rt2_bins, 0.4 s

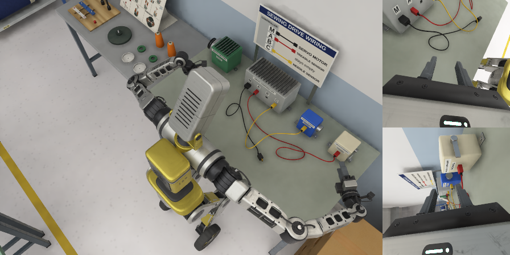R 492 -483 127, 66 73 -17, 0 -23 -97, 46. L 351 208 157, 22 -65 -73, -92 -39 6, 46. Base. Camera -294 -485 1451, 29 40 -87, 74 -67 -5

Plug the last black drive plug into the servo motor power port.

0 83 95 151 75 129 140 148 123 46 116 122 113 62 148 128 128 128
